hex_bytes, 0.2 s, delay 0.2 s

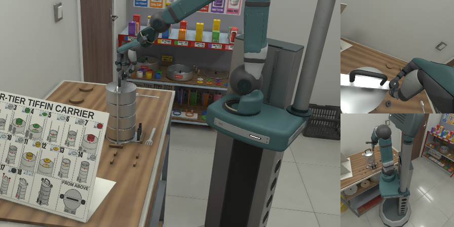R -142 473 1272, -9 98 -16, -87 0 50, 11, tips 12 28 124, 15 63 125, 7 44 67. Base. Camera 1620, 3 45 90, 100 -6 0

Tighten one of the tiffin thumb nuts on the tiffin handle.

7EE7F38016EBAB89DFE777C075F8257E9899827801801811800800800
